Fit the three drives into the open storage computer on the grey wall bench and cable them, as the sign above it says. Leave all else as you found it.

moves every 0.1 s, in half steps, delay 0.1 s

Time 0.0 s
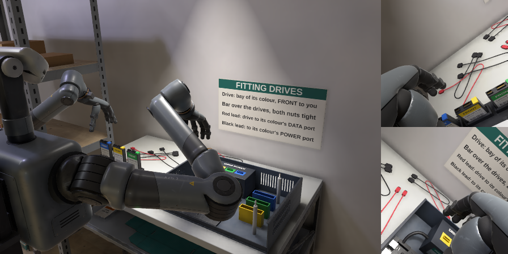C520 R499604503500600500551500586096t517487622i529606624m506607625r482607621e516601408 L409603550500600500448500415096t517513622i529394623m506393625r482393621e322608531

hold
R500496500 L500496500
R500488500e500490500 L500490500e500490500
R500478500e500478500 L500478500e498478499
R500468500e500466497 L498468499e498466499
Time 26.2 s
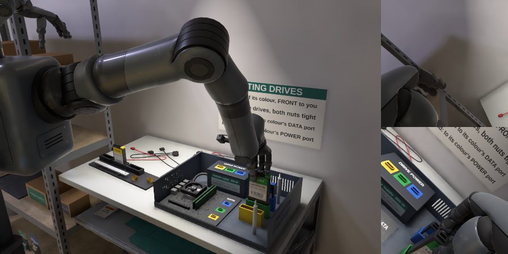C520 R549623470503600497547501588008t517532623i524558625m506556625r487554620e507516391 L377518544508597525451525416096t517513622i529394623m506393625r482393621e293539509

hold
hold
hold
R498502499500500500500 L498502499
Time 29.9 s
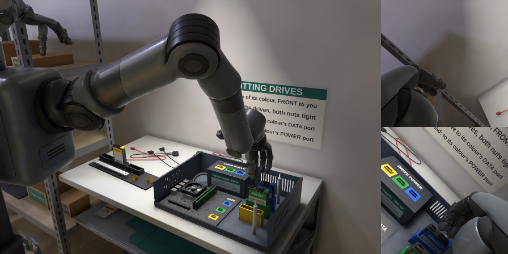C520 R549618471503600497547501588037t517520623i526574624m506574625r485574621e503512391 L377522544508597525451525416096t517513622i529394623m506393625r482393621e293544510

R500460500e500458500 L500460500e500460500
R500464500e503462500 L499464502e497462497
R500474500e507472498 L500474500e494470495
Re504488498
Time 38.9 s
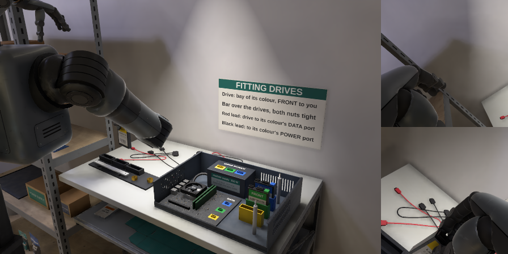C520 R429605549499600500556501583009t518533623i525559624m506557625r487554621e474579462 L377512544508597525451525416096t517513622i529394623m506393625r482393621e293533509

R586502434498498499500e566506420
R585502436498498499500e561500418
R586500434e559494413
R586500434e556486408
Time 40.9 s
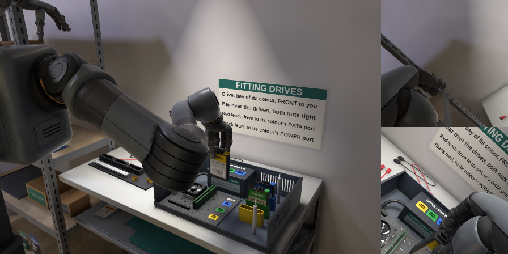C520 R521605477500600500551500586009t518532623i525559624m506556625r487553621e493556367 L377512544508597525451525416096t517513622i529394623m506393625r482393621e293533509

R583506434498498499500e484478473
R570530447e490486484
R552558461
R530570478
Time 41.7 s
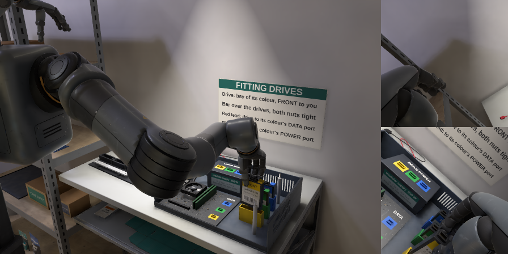C520 R542621461500600500550500587009t518532623i525559624m506556625r487553621e489556362 L377512544508597525451525416096t517513622i529394623m506393625r482393621e293533509

hold
R501500498498496499500
R501502498498490499500
R498506499500490497500
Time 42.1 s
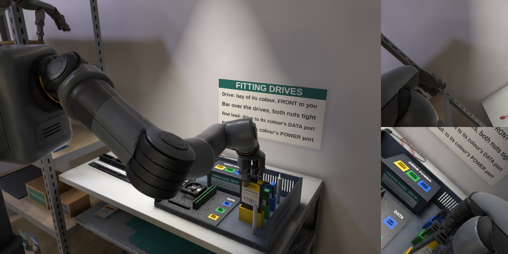C520 R542621461500600500549500587009t518532623i525559624m506556625r487553621e489556362 L377512544508597525451525416096t517513622i529394623m506393625r482393621e293533509

R498512499500494497500
R498518499498496499500
R500522500
R499534502t501529488i499485494m500488493r500496498
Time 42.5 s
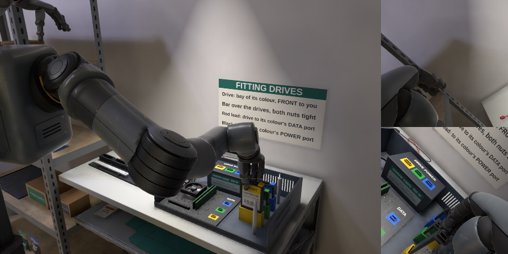C520 R542624460502600499544500590009t518532623i525559624m506556625r487553621e489555363 L377512544508597525451525416096t517513622i529394623m506393625r482393621e293533509

R500544500
R500546500
R498542499
R497524500
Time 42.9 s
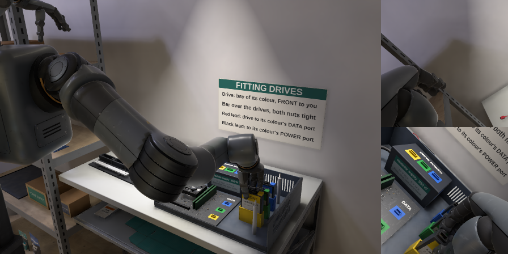C520 R542633461501600499544501590009t517532623i525559624m506556625r487554621e489560365 L377512544508597525451525416096t517513622i529394623m506393625r482393621e293533509

R499508502
hold
hold
R500498497t501522492i499488495m500490495r500497499
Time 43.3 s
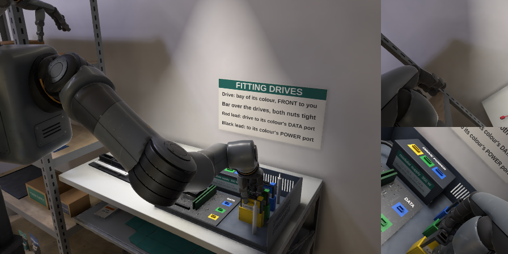C520 R542636461502600499544500590009t517532623i525559624m506556625r487554621e489561365 L377512544508597525451525416096t517513622i529394623m506393625r482393621e293532509

R500496500t500508498i500496499m500497499r500499500 L500500500
Rt500499500i500501500m500501500r500501500
R499492502t500499500i500501500m500501500r500501500
R498470499t500499500i500502500m500502500r500502500
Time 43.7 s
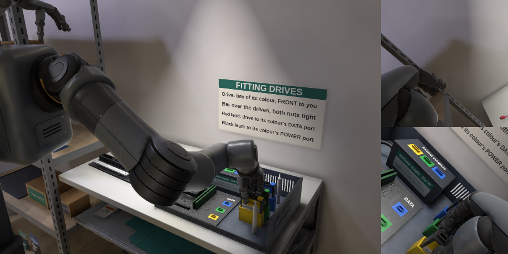C520 R542636461502600499544500590011t517531624i525560625m506557625r487554621e489561365 L377512544508597525451525416096t517513622i529394623m506393625r482393621e293533509

R496448502t500499500i500502500m500502500r500503500
R477440514t500495500i501506500m500507500r499507500 L500500500
R454446529500502500500t500491500i501511500m500513500r499510499
R431464543502504501500t500489500i501513500m500515500r499514500
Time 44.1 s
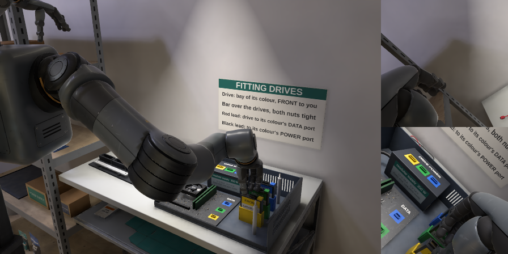C520 R540626462502600499544500590016t517529624i525563625m506561625r486558621e489558363 L377512544508597525451525416096t517513622i529394623m506393625r482393621e293533509

R417482553i501509500r499512500
R411494558501502498500r499510500
R409498559501502498500
R410500555503504500500e498542530
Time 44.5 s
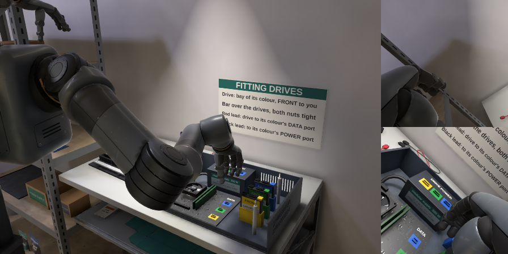C520 R523621473502600500546499589040t517518624i526575625m506575625r485573621e487564365 L377512544508597525451525416096t517513622i529394623m506393625r482393621e293532509

R410500555e500542537
R411500558500502500500e499548544
R411498558500502500500e497550553
R409500556503504500500e496548557 L500500500
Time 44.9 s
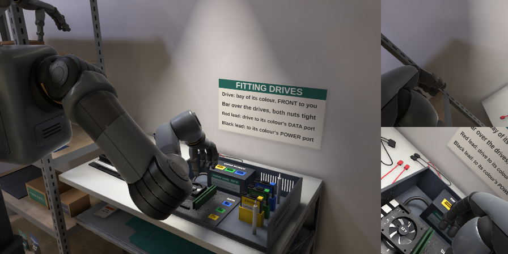C520 R504621485503600501548498588041t517518624i526576625m506575625r485576621e487574373 L377512544508597525451525416096t517513622i529394623m506393625r482393621e293532509

R409500556
R411500558502502501500
R411500558502502501500
R409500556500502500500
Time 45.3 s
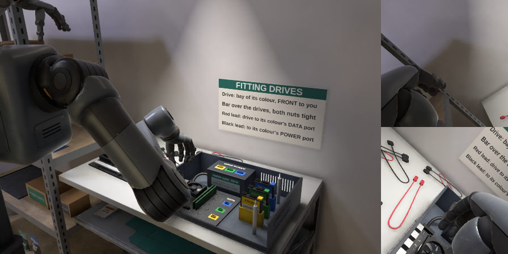C520 R485621498503600502550497586041t517518624i526576625m506575625r485576621e485585387 L377512544508597525451525416096t517513622i529394623m506393625r482393621e293532509

R409500556500502500500
R412498556503504500500
R410500555
R410500555500502500500e462526584
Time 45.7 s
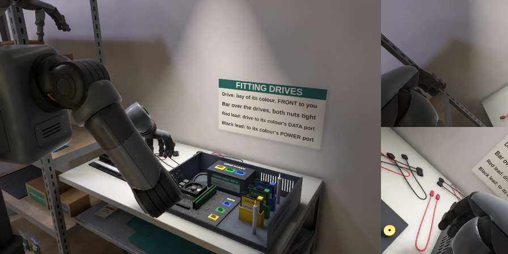C520 R466621510503600503552496585041t517518624i526576625m506575625r485576621e479594404 L377512544508597525451525416096t517513622i529394623m506393625r482393621e293532509

R412500556500502500500e461520585
R412500556503504500500e453516581
R409500556e449512577
R409498556503502500500e446506578
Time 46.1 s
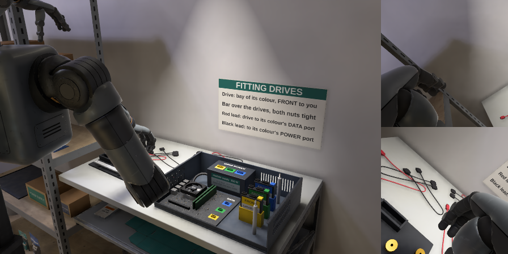C520 R447621522504600503555495584041t517518624i526576625m506575625r485576621e470599423 L377512544508597525451525416096t517513622i529394623m506393625r482393621e293532509

R410498555e443500575
R410500555502502501500e455488580
R410504555502504501500e477472588
R416520554503504500500e478468584
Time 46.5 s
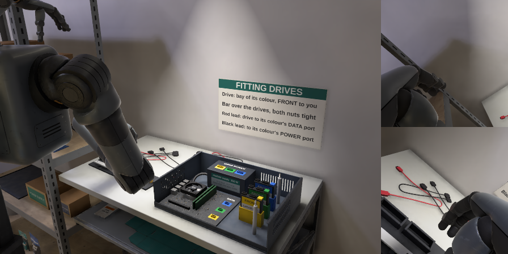C520 R427621535504600504556494583041t517518624i526576625m506575625r485576621e459599440 L377512544508597525451525416096t517513622i529394623m506393625r482393621e293532509

R424538551e459476563
R432556542502502501500e449486541
R442568534502502501500
R457564526
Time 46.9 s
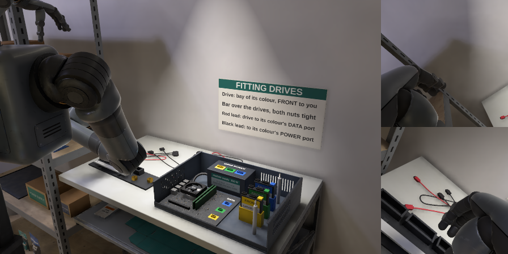C520 R410629546505600505558493581041t517518624i526576625m506575625r485576621e451593455 L377512544508597525451525416096t517513622i529394623m506393625r482393621e293532509

R470548519502500501500
R485528511
hold
hold
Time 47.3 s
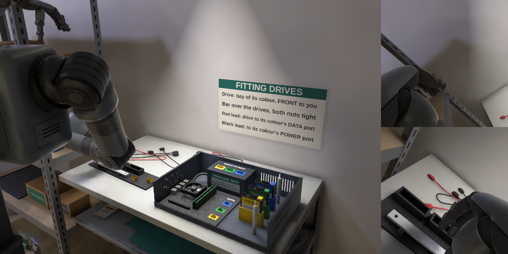C520 R403639551505600505559493581041t517518624i526576625m506575625r485576621e444592458 L376512544508597525451525416096t517513622i529394623m506393625r482393621e293532509

hold
R506518505500502500500t500499500i500501500m500501500r500501500
R509538511500504500500
R509550511500504500500e498492511
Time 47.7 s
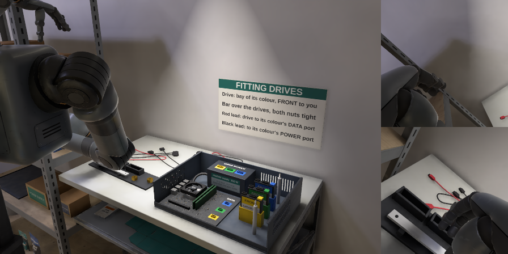C520 R404641551505600505559493580041t517518624i526576625m506576625r485576621e444592458 L377512544508597525451525416096t517513622i529394623m506393625r482393621e293532509

R506550508e505488515
R505540504e501492511 L500500500
R500528500e497498503
R498514499
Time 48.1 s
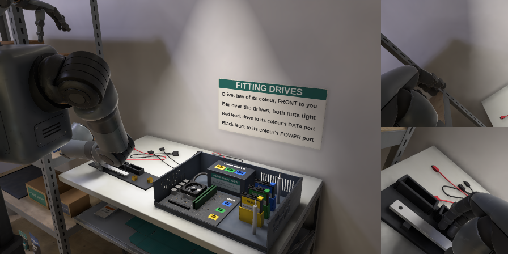C520 R405651553505600505560493579043t517517624i526577625m506576625r485576621e443590460 L377512544508597525451525416096t517513622i529394623m506393625r482393621e293532509

hold
Rm500502500
R504502501
Rt500504500i500497500m500498500r500498500
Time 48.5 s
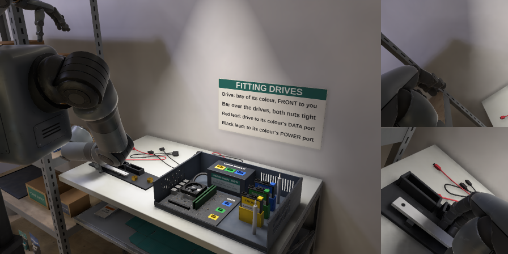C520 R405653553505600505560493579042t517517624i526577625m506574625r485576621e443590460 L376512544508597525451525416096t517513622i529394623m506393625r482393621e293533509

Rt500506500i500495500m500496500r500496500
R503500503499498502500m500495500r500496500
R502500504t500505500i500495500m500495500r500496500
R503500503500498500500t500505500i500495500m500495500r500496500
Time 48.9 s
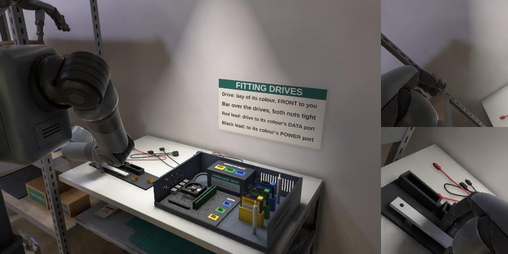C520 R405653553504600505560493580033t517522624i526572625m506571624r485573621e443590460 L376512544508597525451525416096t517513622i529394623m506393625r482393621e293533509

R503500503500496500500i500495500m500495500r500496500
Rt500505500i500495500m500495500r500496500
R500498503500496500500t500505500i500495500m500495500r500496500
R500500503t500505500i500495500m500495500r500496500
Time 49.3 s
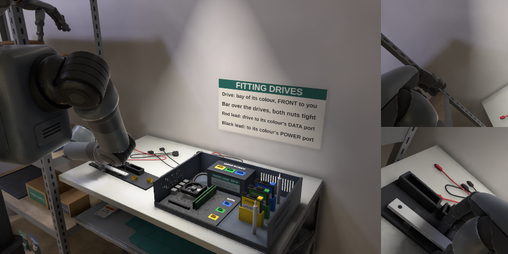C520 R406653554504600505558493581023t517526624i525567625m506565625r485569621e444590461 L377512544508597525451525416096t517513622i529394623m506393625r482393621e293533509

R503500503500498500500t499505500i500495500m500495500r500496500
R503500503500498500500t499500500i500495500m500497500r500496500
Rt500503499i500499499m500499499r500495500
Rt501513496i500495498m500497498r501492500
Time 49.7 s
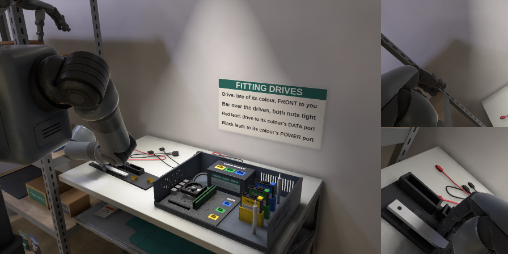C520 R406653554504600505557493582015t517529624i525562625m506561625r486564621e445590461 L377512544508597525451525416096t517513622i529394623m506393625r482393621e293533509

R500500500t503523492i499491496m500495497
Rt503527489i499486495m500492497r500497499
Rt503526490r500496499
R500494500r500496498
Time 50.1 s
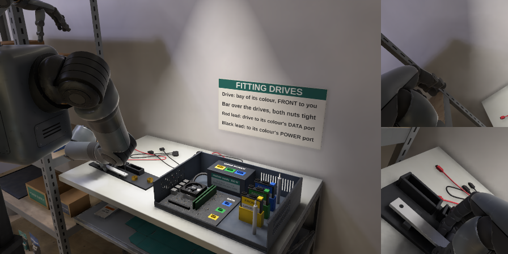C520 R406653554504600505556493582012t517532623i525562624m506561624r486559621e445590461 L377512544508597525451525416096t517513622i529394623m506393625r482393621e293533509

R501482498
R501456498
R500432497r500497499
R501408493498504499500
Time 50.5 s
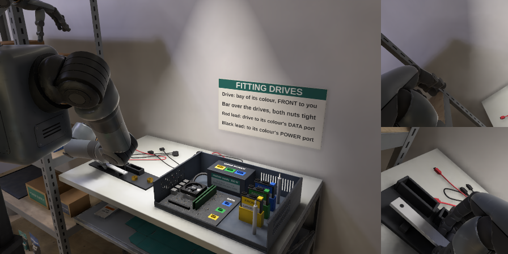C520 R406649554504600505556493582012t517532623i525562624m506560624r486559621e446590461 L376512544508597525451525416096t517513622i529394623m506393625r482393621e293533509

R503398487498508499500e515494507
R517400480500512500500e519496503
R538414472500516500500e525502493
R565446458498522499500e534512476
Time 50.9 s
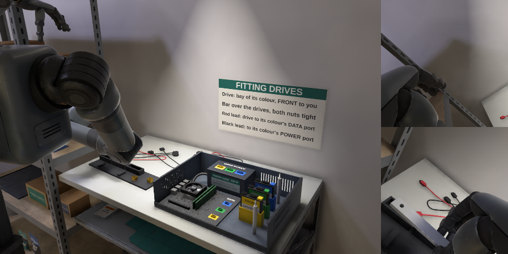C520 R408628552504600505561493579012t517532623i525562624m506560624r486559621e450589461 L376512544508597525451525416096t517513622i529394623m506393625r482393621e293533509

R587478451498526499500e544518461
R598494447500526500500
R600498446500526500500
R600500446498526499500
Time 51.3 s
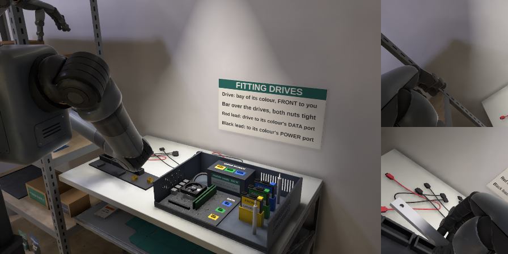C520 R427620540505600504575493566012t517532623i525562624m506560624r486559621e461594450 L377512544508597525451525416096t517513622i529394623m506393625r482393621e293533509

R597500446498526499500e543512447
R595500448498526499500e542508449
R597500449498526499500e537506448
R598500447498528499500e536504446
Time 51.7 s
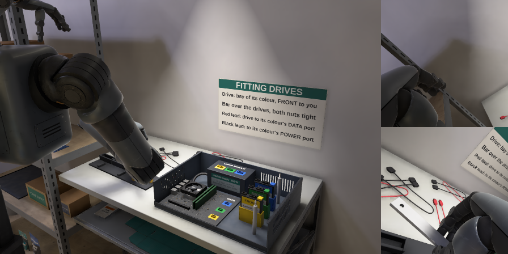C520 R445620530506600503585494553012t517532623i525562624m506560624r486559621e468596441 L376512544508597525451525416096t517513622i529394623m506393625r482393621e293533509

R598500447500528500500e534500445
R597500449500526500500
R597500446498526499500
R597498446498526499500
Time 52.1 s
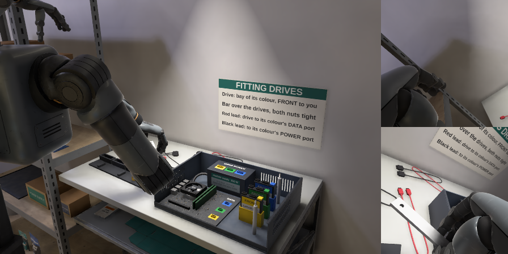C520 R466620519506600502594494535012t517532623i525562624m506560624r486559621e475596429 L377512544508597525451525416096t517513622i529394623m506393625r482393621e293533509

R597498449498526499500e528492450
R597500449498526499500e526490451
R597498449501526498500e522490453
R595498448500526500500t502524491r500496498e518490455
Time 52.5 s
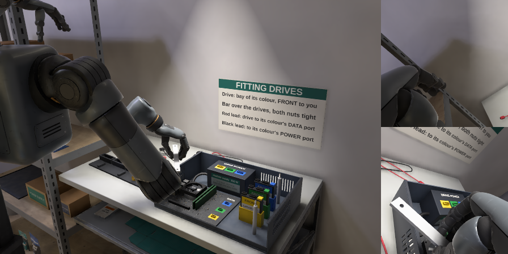C520 R487620507506600500598494516012t517532623i525562624m506560624r486559621e480595418 L377512544508597525451525416096t517513622i529394623m506393625r482393621e293533509

R595498448498526499500e514488459
R595498448498526499500e513488464
R595498448498526499500e513488466
R595500448500526500500e512488471
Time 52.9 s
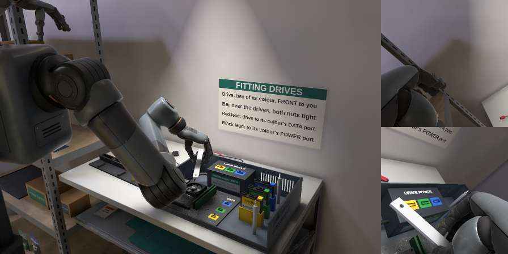C520 R508620495506600499600494497012t517532623i525562624m506560624r486558620e483592408 L377512544508597525451525416096t517513622i529394623m506393625r482393621e293533509

R597498449501526498500
R597498449500526497500
R595498448498526499500
R597498446500526500500e516486487 L500500500
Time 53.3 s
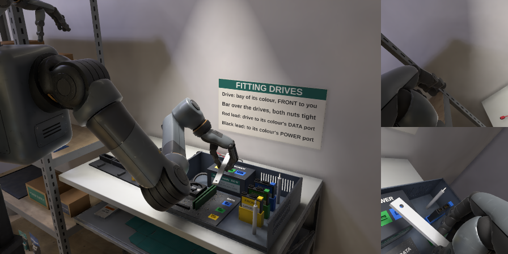C520 R529619484506600498597493478012t517532623i525562624m506560624r486558620e485590403 L377512544508597525451525416096t517513622i529394623m506393625r482393621e293533509

R595498448500526500500e519484493
R595500448498524499500e518484497
R592504452500524497500e516486503
R574514461501520498500e513490506
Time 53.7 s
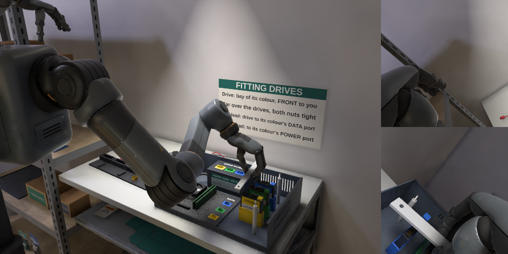C520 R550619472505600496591494460012t517532623i525562624m506560624r486558620e489587402 L377512544508597525451525416096t517513622i529394623m506393625r482393621e293533509

R550520472500514500500
R526514485
hold
hold
